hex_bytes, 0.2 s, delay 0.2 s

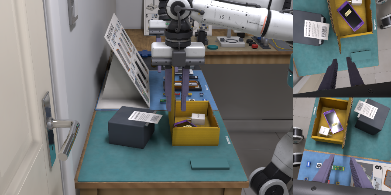R 73 425 1249, 0 94 -35, -100 0 0, 46. L 77 412 914, 0 100 0, 100 0 0, 26. Base. Camera 1355, 0 39 92, 100 0 0

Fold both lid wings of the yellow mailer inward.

87F7FC866800800800CC18A67F9834800800800CB4800800800
